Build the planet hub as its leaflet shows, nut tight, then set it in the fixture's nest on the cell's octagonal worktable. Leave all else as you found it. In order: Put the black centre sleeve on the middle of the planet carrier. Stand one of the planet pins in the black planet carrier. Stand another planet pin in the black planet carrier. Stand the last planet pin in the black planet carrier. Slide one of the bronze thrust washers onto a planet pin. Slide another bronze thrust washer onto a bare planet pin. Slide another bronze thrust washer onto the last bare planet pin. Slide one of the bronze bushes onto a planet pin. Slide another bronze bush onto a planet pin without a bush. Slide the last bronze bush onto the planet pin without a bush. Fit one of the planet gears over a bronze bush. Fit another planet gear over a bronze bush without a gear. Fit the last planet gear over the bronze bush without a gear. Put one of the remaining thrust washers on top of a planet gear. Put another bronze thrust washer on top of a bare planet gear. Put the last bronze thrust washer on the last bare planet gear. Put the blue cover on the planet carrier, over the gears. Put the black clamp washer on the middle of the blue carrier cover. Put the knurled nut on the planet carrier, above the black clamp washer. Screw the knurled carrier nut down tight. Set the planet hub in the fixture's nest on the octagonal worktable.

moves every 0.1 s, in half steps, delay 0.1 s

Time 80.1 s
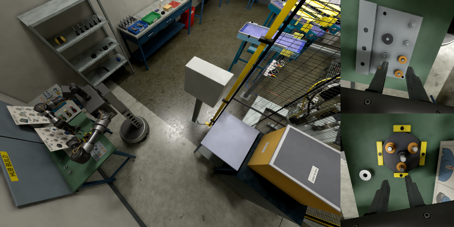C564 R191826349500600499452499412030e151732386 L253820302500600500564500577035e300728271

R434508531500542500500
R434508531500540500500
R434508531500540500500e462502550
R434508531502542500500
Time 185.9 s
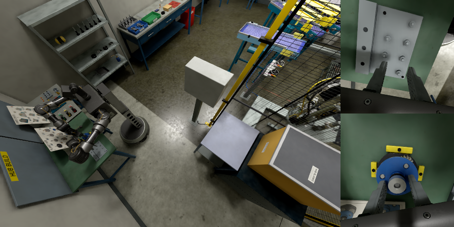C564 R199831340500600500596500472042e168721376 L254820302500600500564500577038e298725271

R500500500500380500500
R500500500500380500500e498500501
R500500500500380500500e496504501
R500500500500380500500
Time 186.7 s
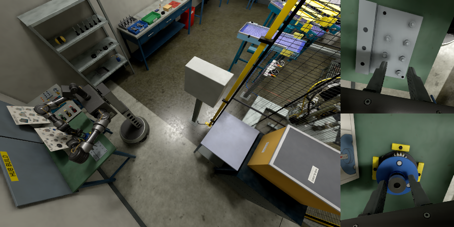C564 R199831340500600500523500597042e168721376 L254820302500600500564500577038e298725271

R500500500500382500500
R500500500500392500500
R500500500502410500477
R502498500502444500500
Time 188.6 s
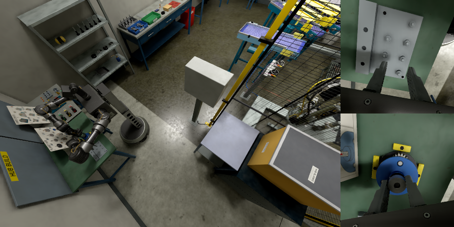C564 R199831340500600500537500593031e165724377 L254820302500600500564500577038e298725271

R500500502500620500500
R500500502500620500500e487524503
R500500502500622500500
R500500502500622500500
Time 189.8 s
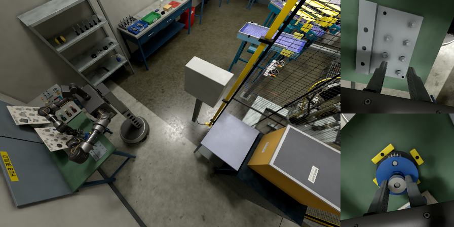C564 R198831340500600500534500406031e158738379 L253820302500600500564500577038e298725271

R502500500500620500500e502498499
R502500500500620500500e502496499
R502500500500620500500e500500500
R502500500500622500500e500498500
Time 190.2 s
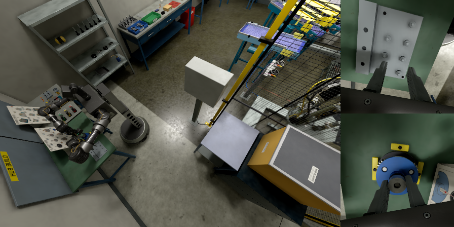C564 R198831340500600500456500410031e159737378 L253820302500600500564500577038e298725271

R502500500500622500500
R500500500500620500500e496510501
R500500500500608500500e500496500
R500500500500590500511
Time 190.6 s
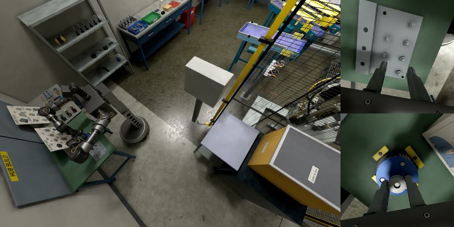C564 R199831340500600500405500469031e158738379 L253820302500600500564500577038e298725271

R500500500500558500500e502492500
R500500500500528500500
hold
hold
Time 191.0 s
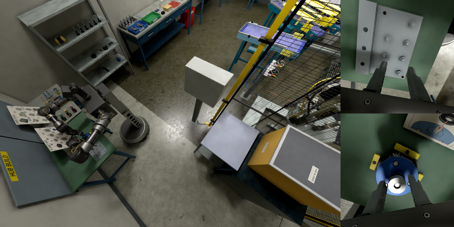C564 R199832340500600500400500503042e159737378 L254820302500600500564500577038e298725271

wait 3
R500498500
R500498500500494500500
R500498500500466500500
R500500500500432500500
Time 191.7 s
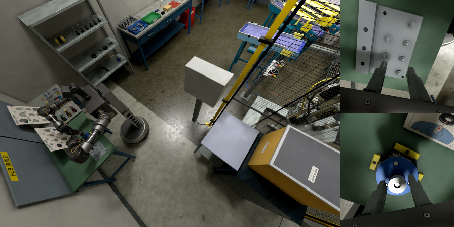C564 R199831340500600500400500502042e159737378 L254820302500600500564500577038e298725271

R500500500500402500500
R500500500500388500500
R502498500500382500500e511472497
R500498500500380500500
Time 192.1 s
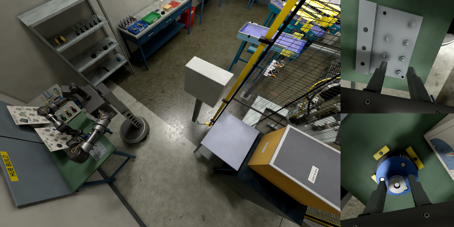C564 R199831340500600500415500448042e160734378 L254820302500600500564500577038e298725271

R500498500500380500500
R500500500500380500500e513474497
R500500500500378500500
R500500502500380500500
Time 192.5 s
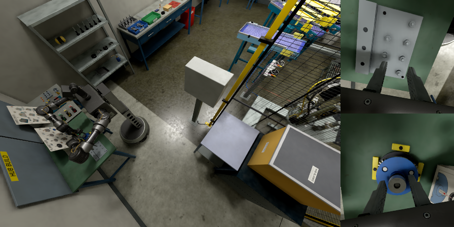C564 R199831340500600500478500402042e162729377 L254820302500600500564500577038e298725271

R501500502500378500500e517474496
R500500500500378500500
R500498500500378500500
R500500500500380500500e519474497
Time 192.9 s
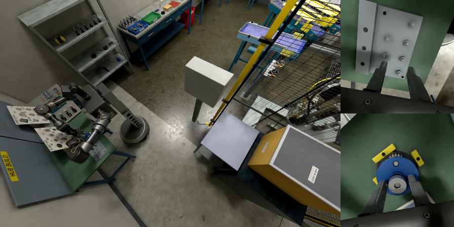C564 R199831340500600500556500417042e166724377 L254820302500600500564500577038e298725271

R500500500500380500500e513484497
R500500500500380500500e504494499
R500498500500380500500
R498500500500378500500e498500501
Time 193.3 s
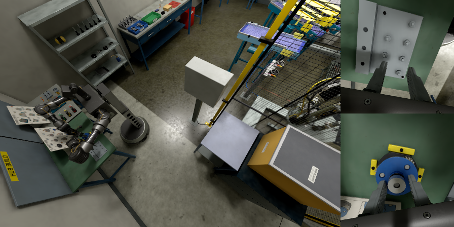C564 R199831340500600500598500482042e168721376 L254820302500600500564500577038e298725271

R498500501500380500500
R500500500500378500500e496506501
R500498500500380500500
R502500500500380500500e496504501
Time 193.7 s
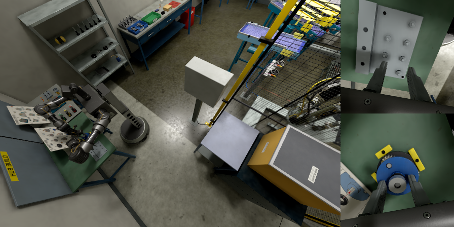C564 R198831340500600500581500559042e168720376 L254820302500600500564500577038e298725271

R500500500500380500500e500500500
R500500500500380500500e493504502
R498500500500378500500e498502501
R500500502500382500500
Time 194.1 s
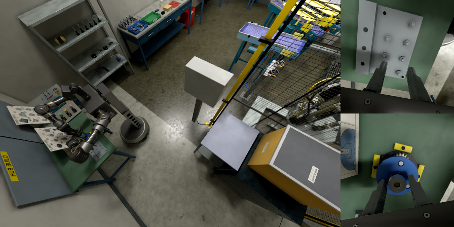C564 R199831340500600500514500599042e168721376 L254820302500600500564500577038e298725271

R500500502500394500500
R500498500500412500477
R502500500500442500500
R502500500500472500500
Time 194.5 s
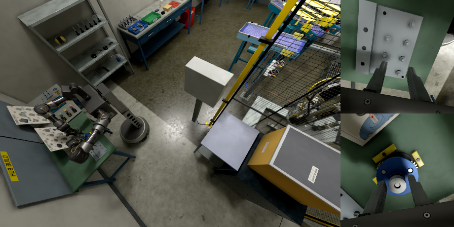C564 R199831340500600500445500584042e169719376 L254820302500600500564500577038e298725271

hold
hold
hold
hold
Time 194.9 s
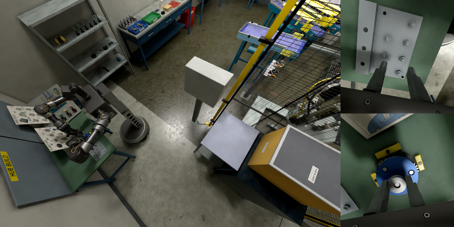C564 R199831340500600500435500576031e170719376 L253820302500600500564500577038e298725271

hold
hold
R500500500500534500500
R500500500500572500500
R500500500500600500500
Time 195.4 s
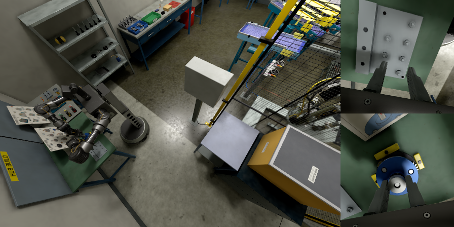C564 R199831340500600500446500584031e170719376 L254820302500600500564500577038e298725271

R500500500500612500500
R500500500500618500500
R500500500500622500500e483522504
R500500500500620500500
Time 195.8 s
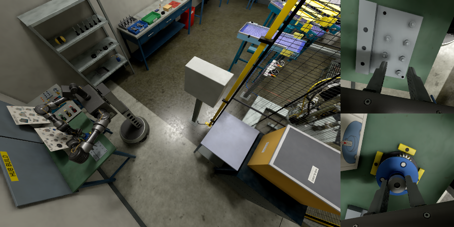C564 R199831340500600500518500598031e166724377 L254820302500600500564500577038e298725271

R500500500500620500500
R500500500500620500500
R500500500500620500500
R500500500500620500500e487522503
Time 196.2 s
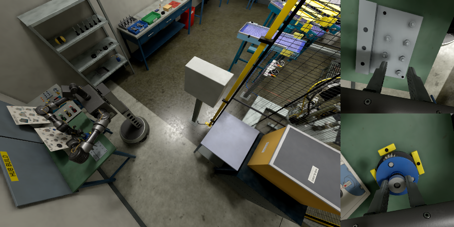C564 R199831340500600500583500555031e163728377 L254820302500600500564500577038e298725271

R500500500500620500500
R500500500500622500500
R500500500498622500500
R500500500498622500500e491520504
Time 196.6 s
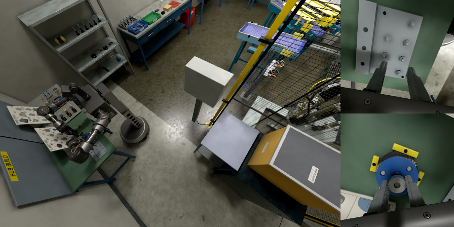C564 R199831340500600500598500478031e160733378 L254820302500600500564500577038e298725271

R500500500500620500500
R500500500500620500500e496514501
R500500500500620500500e500500500
R500500500500620500500
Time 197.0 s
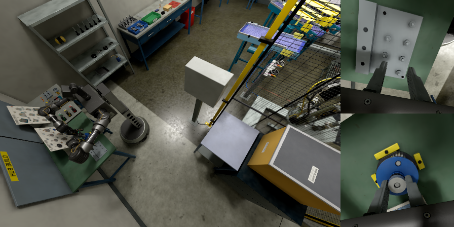C564 R199832340500600500552500415031e159737378 L254820302500600500564500577038e298725271

R502500500500622500500e498504501
R500500500500620500500e500498500
R500500500500620500500
R500500500500620500500e500500500
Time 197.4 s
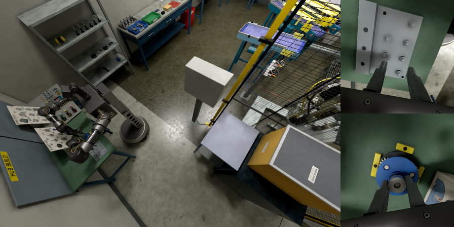C564 R199832340500600500474500403031e159737378 L253820302500600500564500577038e298725271

R500500500500622500500e502494500
R500500500500620500500
R500500500500618500500e500502500
R500500500500608500500e502498499
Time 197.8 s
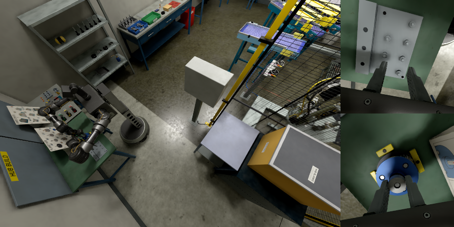C564 R199832340500600500412500452031e159737378 L254820302500600500564500577038e298725271

R500500500500590500511
R500500500500558500500
R500500500500526500500
R500500500500506500500
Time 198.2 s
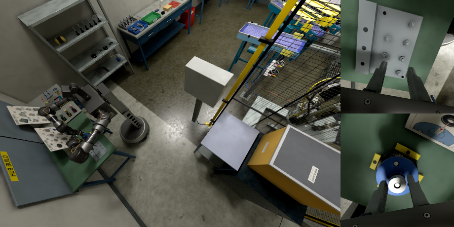C564 R199832340500600500400500502042e158738379 L254820302500600500564500577038e298725271

hold
hold
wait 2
R500500500500466500500
R500500500500430500500e507482498
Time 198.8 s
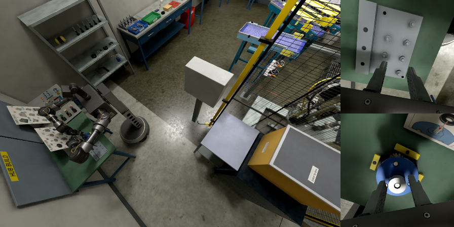C564 R199832340500600500400500502042e158738379 L254820302500600500564500577038e298725271

R500498500500400500500
R502498500500388500500
R502498500500380500500e511474497
R500500502500380500500
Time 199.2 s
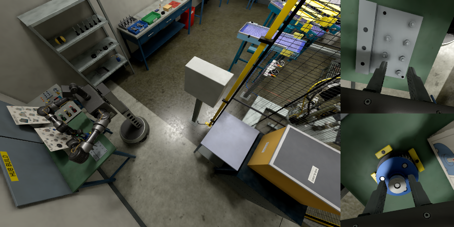C564 R199832340500600500420500440042e160734378 L254820302500600500564500577038e298725271

R500500500498380500500
R500500500498380500500e513474497
R500500500500380500500
R500498500500380500500
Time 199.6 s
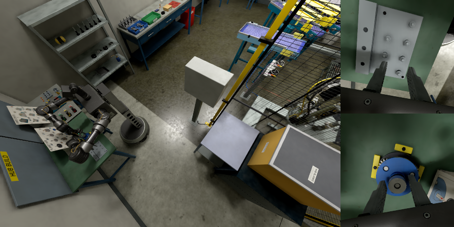C564 R199832340500600500488500401042e162730378 L253820302500600500564500577038e298725271

R500500500500378500500e517474496
R500500502500380500500
R500500502500380500500
R500498500500380500500
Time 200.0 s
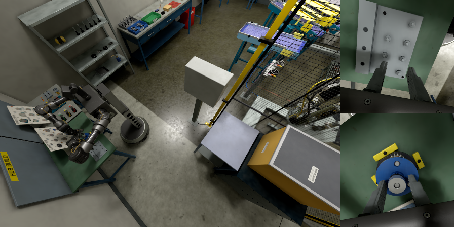C564 R199832340500600500563500423042e165725377 L254820302500600500564500577038e298725271

R500498500498380500500
R500500500498380500500e506490500
R500500500500378500500
R498500500500380500500e500504498
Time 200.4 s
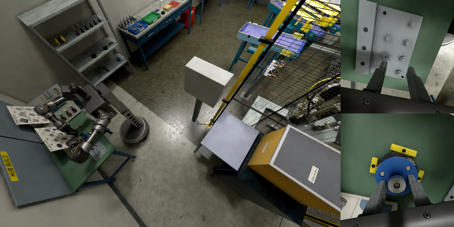C564 R199832340500600500600500492042e168721376 L254820302500600500564500577038e298725271

R498498500500380500500
R500500500500380500500e496502501
R500500502500380500500e500500500
R502500500500380500500e496506501
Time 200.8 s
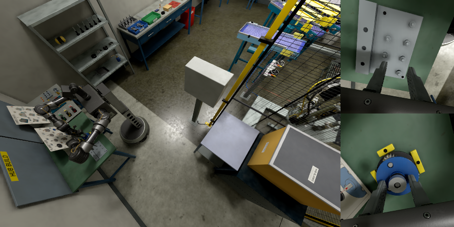C564 R199832340500600500574500567042e168721376 L254820302500600500564500577038e298725271

R500500500500380500500e498502501
R500500500500378500500
R500500500500378500500e498498501
R500498500500380500500
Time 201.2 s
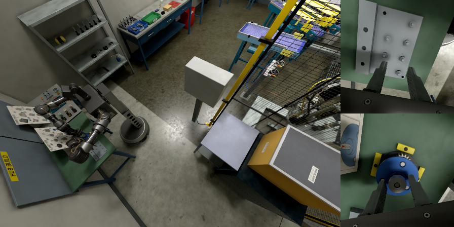C564 R199832340500600500504500600042e168721376 L253820302500600500564500577038e298725271

R500500500500392500500
R498500501500410500477
R502500500500444500500
R502500500500474500500
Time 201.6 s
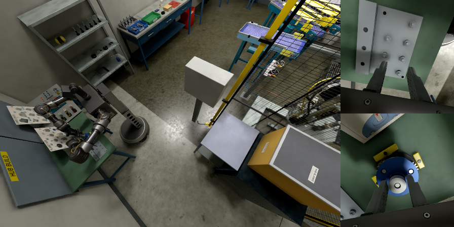C564 R198832340500600500440500580031e170719376 L254820302500600500564500577038e298725271

R502500500
hold
hold
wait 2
R502500500500534500500
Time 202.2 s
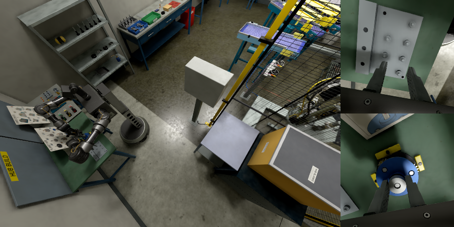C564 R198832340500600500435500576031e170719376 L253820302500600500564500577038e298725271

R502500500500570500500
R502500500500602500500
R502500500500614500500
R502500500500620500500
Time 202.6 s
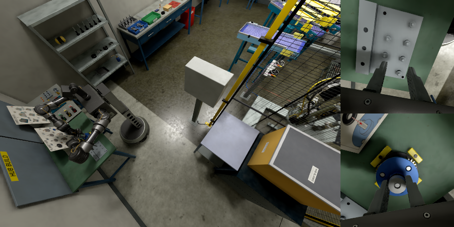C564 R198832340500600500478500597031e168721376 L253820302500600500564500577038e298725271

R502500500500622498500
R502500500500622498500e483526504
R502500500500622500500
R502500499500622500500
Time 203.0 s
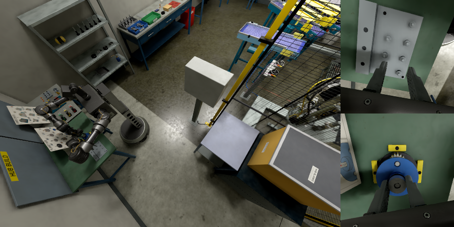C564 R198832340500600500554500584031e164726377 L253820302500600500564500577038e298725271

R502500499500622500500
R502500499498622500500e486522505
R500500498498620500500
R500500498498620500500
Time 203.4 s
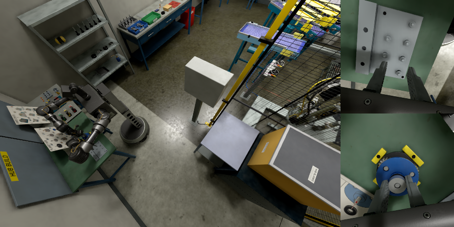C564 R199832340500600500598500518031e161731378 L253820302500600500564500577038e298725271

R500500498500620500500
R500500498500622500500
R500500500500622500500
R500500500500622500500e493514502
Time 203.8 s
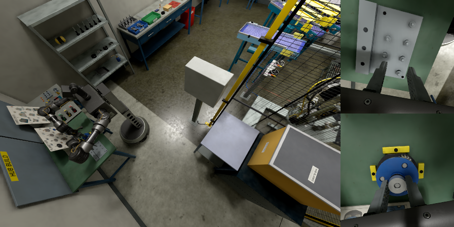C564 R199832340500600500581500442031e159736378 L253820303500600500564500577038e298725271

R500500500500622500500e500496500
R500500500500620500500
R500500500500620500500e500498500
R500500500500622500500e502498499
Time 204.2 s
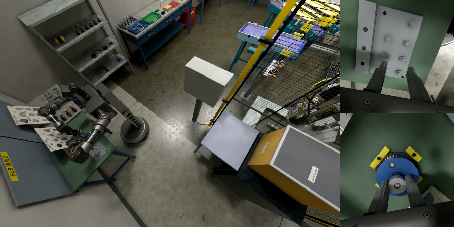C564 R199832340500600500515500401031e159738378 L254820302500600500564500577038e298725271

R500500500500622500500
R500500500500620500500e502494500
R500500500500622500500
R500500502500620500500e500504500
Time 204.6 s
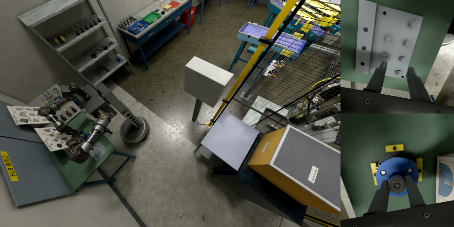C564 R199832340500600500439500421031e158738378 L253821302500600500564500577038e298725271

R500500502500618500500e502498499
R500500502500608500500
R500500502500590500511e500500500
R500500502500556500500
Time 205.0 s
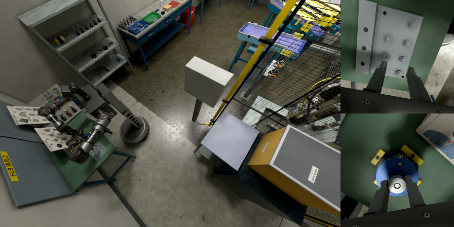C564 R199832340500600500401500485031e159738378 L254820302500600500564500577038e298725271

R500500502500526500500
R500500500500508500500
hold
hold
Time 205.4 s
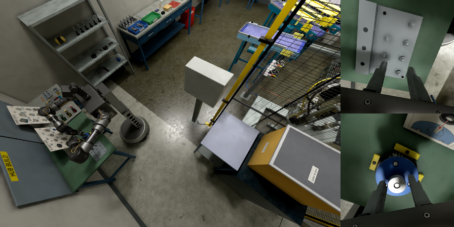C564 R199832340500600500400500503042e158738378 L254820303500600500564500577038e298725271

hold
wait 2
R500500502500466500500
R500500500500430500500
R500498500500402500500
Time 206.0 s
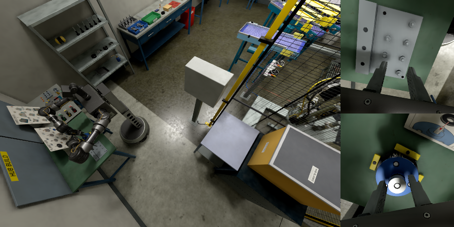C564 R199832340500600500400500497042e158738378 L254820302500600500564500577038e298725271

R502500500500390500500e511474497
R500500502500380500500
R500500500500378500500
R500498500500380500500
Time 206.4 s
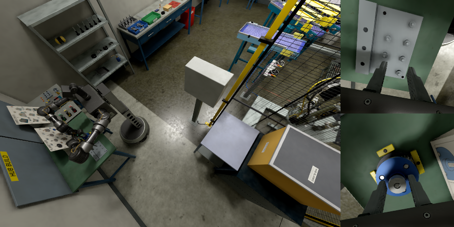C564 R199832340500600500426500432042e160734378 L254820302500600500564500577038e298725271

R500498500500380500500e516470496
R500500500500380500500
R500500500500380500500
R502500500500380500500
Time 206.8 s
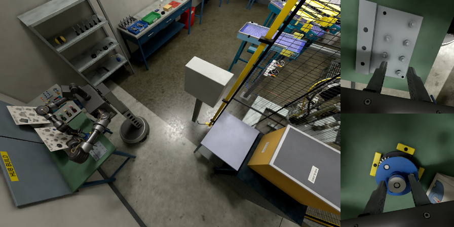C564 R198832340500600500498500400042e163729377 L253820302500600500564500577038e298725271

R500498500500380500500e517472496
R500500500500380500500
R500500502498380500500
R501500502500380500500
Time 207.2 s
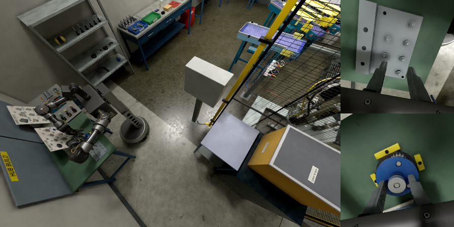C564 R199832340500600500570500429042e166724376 L253820302500600500564500577038e298725271

R500498500500380500500e506488500
R500498500500378500500
R498500500500380500500e498500501
R498500500500380500500
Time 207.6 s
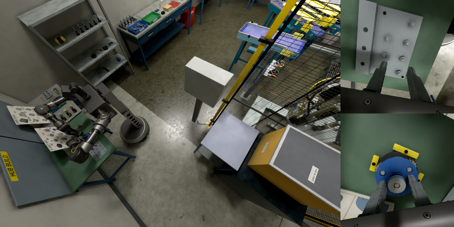C564 R199832340500600500600500502042e168721376 L254820302500600500564500577038e298725271

R500500500500380500500e500498500
R500500500500380500500e498500501
R502500500500382500500
R500500500500394500500e493506502
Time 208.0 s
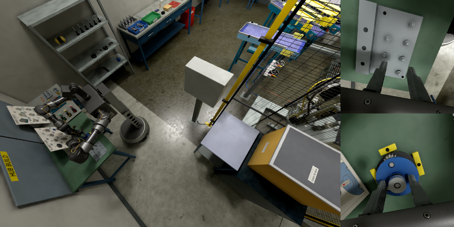C564 R199832340500600500568500574042e168721376 L254820302500600500564500577038e298725271

R500498500500412500477
R500500500500444500500
R500500500500474500500
R500500500
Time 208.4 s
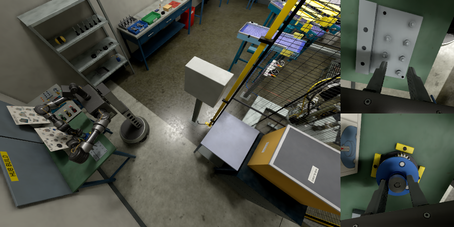C564 R199832340500600500515500599032e168721376 L253820302500600500564500577038e298725271

hold
R500500500500500500500
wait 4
R500500500500534500500
R500500500500570500500
